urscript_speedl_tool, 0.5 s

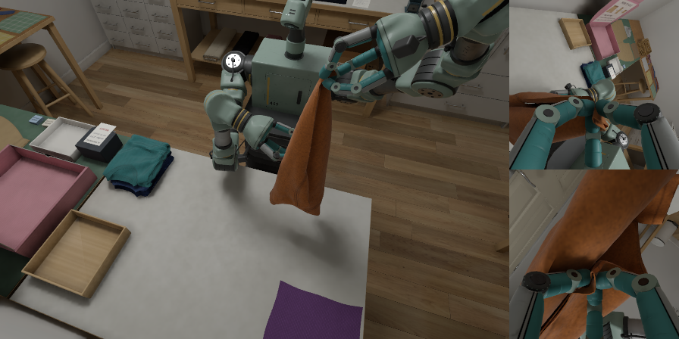R 106 539 441, 84 30 -44, 41 15 90, 0, tips 0 -11 141, 5 3 138, -5 4 139. L 129 282 405, -82 57 6, -57 -82 4, 0, tips 0 9 143, 6 -3 143, -4 -4 141. Base. Camera 863, 0 81 59, 100 0 0

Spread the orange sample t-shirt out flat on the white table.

speedl(in_tool([0.000, 0.000, 0.003, 0.00, 0.00, 0.00]), a=5) # right
rq_move(255) # right
set_thumb([0.000, -0.005, 0.012]) # right
set_index([0.012, 0.006, 0.018]) # right
set_middle([-0.012, 0.007, 0.019]) # right
speedl(in_tool([0.000, 0.000, 0.000, 0.00, 0.00, 0.00]), a=5) # left
rq_move(214) # left
set_thumb([0.000, 0.000, 0.000]) # left
set_index([0.000, 0.000, 0.000]) # left
set_middle([0.000, 0.000, 0.000]) # left
set_base([0.000, 0.000, 0.000])
